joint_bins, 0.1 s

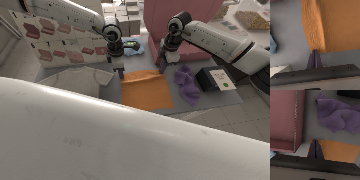R joints 78 12 -85 71 -101 89 -54, 523 -38 813, 0 1 -100, -92 -39 0, 2. L joints 108 36 -126 108 -83 62 -2, 432 176 813, 1 0 -100, -92 -40 0, 1. Torso joints 315. Base. Head 15 62. Camera 131 17 1265, 45 12 -88, 26 -97 0

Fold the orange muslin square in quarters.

129 130 129 132 129 130 130 11 130 129 129 130 129 129 129 11 128 128 128 128 128 128
